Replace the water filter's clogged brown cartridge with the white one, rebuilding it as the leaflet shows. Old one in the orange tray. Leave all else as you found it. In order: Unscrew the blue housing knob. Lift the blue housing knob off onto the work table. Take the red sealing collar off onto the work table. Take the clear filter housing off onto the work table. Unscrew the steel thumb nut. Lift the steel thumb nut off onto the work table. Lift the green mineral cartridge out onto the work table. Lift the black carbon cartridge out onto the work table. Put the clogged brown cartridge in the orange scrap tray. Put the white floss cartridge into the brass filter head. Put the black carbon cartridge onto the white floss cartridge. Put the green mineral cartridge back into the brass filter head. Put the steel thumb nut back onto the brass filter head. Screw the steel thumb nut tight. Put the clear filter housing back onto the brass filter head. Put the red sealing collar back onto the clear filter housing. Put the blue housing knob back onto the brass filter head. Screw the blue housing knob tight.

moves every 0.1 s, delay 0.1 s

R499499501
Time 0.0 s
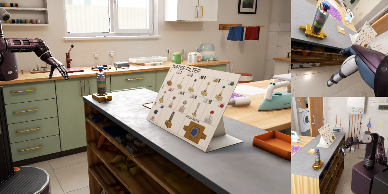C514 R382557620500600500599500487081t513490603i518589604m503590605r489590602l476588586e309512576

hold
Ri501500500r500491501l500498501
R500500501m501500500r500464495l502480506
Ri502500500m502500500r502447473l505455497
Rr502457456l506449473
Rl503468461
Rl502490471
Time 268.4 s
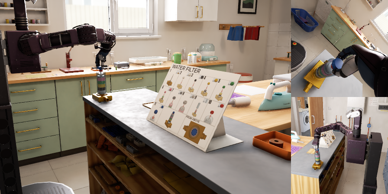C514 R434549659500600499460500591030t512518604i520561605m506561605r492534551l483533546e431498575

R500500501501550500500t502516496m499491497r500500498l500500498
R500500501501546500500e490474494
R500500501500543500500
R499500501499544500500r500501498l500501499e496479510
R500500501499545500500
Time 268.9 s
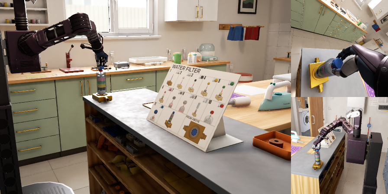C514 R433549659500600500539500592030t513519604i520561605m505561605r492534549l482534544e427486573

R500500501500549500500
R500500501500553500500e505488537
R500500501500555499500e501478550
R500500501500554499500e490464559
R500500500500546499500e480460556
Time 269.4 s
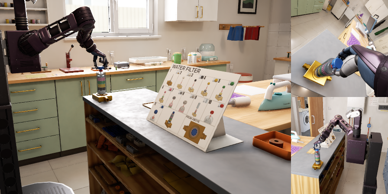C514 R433549660500600500596500527030t513518604i520560605m505561605r492534548l482534543e427476594

R500500500499536500500t501516496r500501499l500501499e477465546
R500499499500521500500
R500499499500508500500
hold
hold
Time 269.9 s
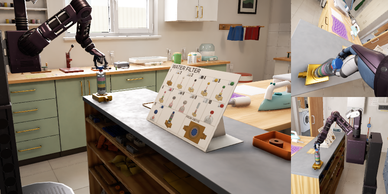C514 R433549660500600500600500494030t512518604i520560605m505561605r492535547l482535542e421467606

Rt503520495i499493498m500490497r499501500
R500500499500502500500t504528491i498488497m500486495e497497503
R499500499500511500500t504529490m500485495e490490515
R499500499500521500500t504531489i498487497m499485495e487489524
R499500499500526500500e484489528
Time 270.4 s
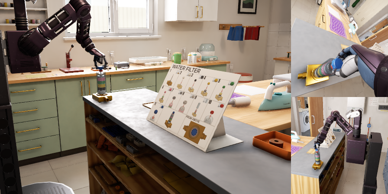C514 R434549660501600500598499479029t512519604i520559605m505560605r491536547l482535542e418464611

R499500499500528500500
R499500499500528500500e492499522
R499500499499528501500t505528491i498489497
R499500498499528501500t506525492i498491497m500487495e495503518
R498500498500526500500t506521494i498493498m500489496e491500518
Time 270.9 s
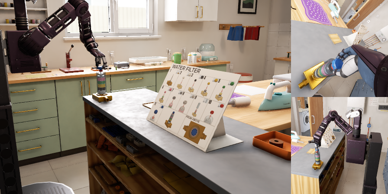C514 R434549660500600499577499436028t510518604i521558605m505560605r491536547l482535542e414463623

R498499498500517500500t506518496i498495499m500490497
Rt507517496m500491497
hold
R497500499t507519495
Rt505517496m499492498
Rt501506499i499498499m500497499
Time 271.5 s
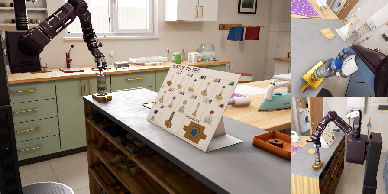C514 R434549660500600499566499425029t512518604i520559605m506560605r491536547l482535542e412463626

R498500499t499499500i500501500m500501500
Rt499496500i500503500m500503500
Rt500495500i500505500m500505500
Rt501493500i500508500m500506500r500499504l500499503
Rt501496500i500505500r500499503l500499502
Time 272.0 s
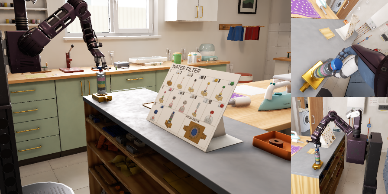C514 R434549659500600499566499425041t511512605i521565605m506566605r491536548l482535543e412463625

Rr500498506l501498505
R499497501t501497500i499504500m500505500r500500503l500499502
R498487501500499500500r500500503l501498503
R498477500500497500500t501496500i500505500m500505500l501499502
R497478497500491500500t500490500i500510500m500510500r500500502
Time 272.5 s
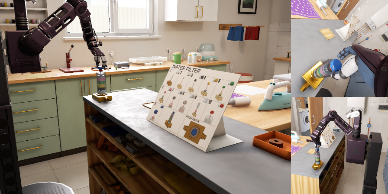C514 R434544659500600499568499426052t513507605i520572605m506572605r491534553l482532548e411461623

R497485494500485500500l500500501e494486482
R497490493500481500500l500500501e495487481
R497492492500481500500r500500501
R497494492500481500500l500501501
R497494493500480500500r500499501
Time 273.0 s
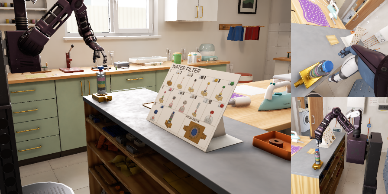C514 R433539656500600499587500450070t512498605i520580605m506580605r491534555l482532550e409455613

R497494493500480500500
R496494493500481500500
R497494493501481500500
R497494493500480500500
R497494492500480501500
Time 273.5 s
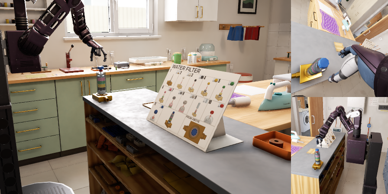C514 R432536652500600500599500484070t512498605i520580605m506581605r491533556l482533550e410454600

R497494492500481501500
R497494493500481500500e508511465
R497494494500480500500e512517463
R497494493500481500500e512520463
R497495493500482500500e507517467
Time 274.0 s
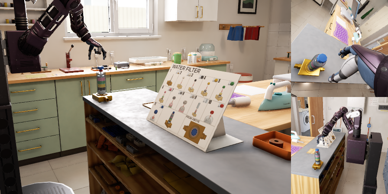C514 R430533648500600500598500518070t512498605i520580605m506581605r491533556l482533550e414459582

R497496495500486500500e504514474
R498496497500490500500e503512481
R498497499500494500500
hold
R499500501
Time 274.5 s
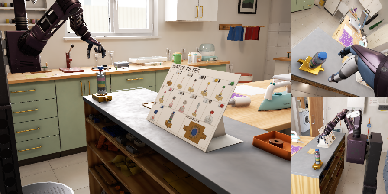C514 R430531646500600500594500534070t512498605i520580605m506581605r491533556l482533550e415464574

hold
hold
hold
hold
hold
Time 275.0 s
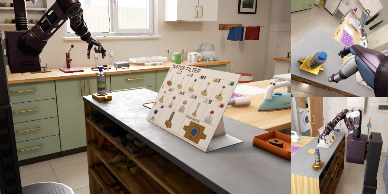C514 R430531646500600500594500534070t512498605i520580605m506581605r491533556l482533550e415464574

R499500501
hold
hold
hold
hold
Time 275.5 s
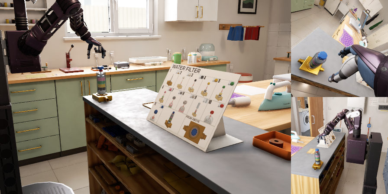C514 R430531646500600500594500534070t512498605i520580605m506581605r491533556l482533550e415464574

done
